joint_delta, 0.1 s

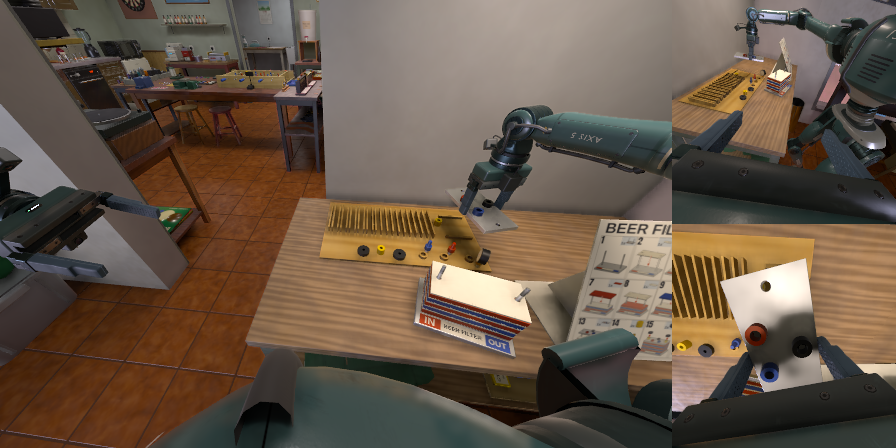R joints 114 66 -122 77 -79 82 11, 482 -485 147, 0 0 -100, -5 -100 0, 88. L joints 61 67 -56 89 -28 89 -84, 416 246 259, -23 -93 -29, -97 25 -2, 110. Torso joints 419. Base. Camera 111 -18 504, 73 -16 -67, -21 -98 0

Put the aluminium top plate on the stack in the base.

R531557508611475526460491 L500501500500500500499500 B500500500
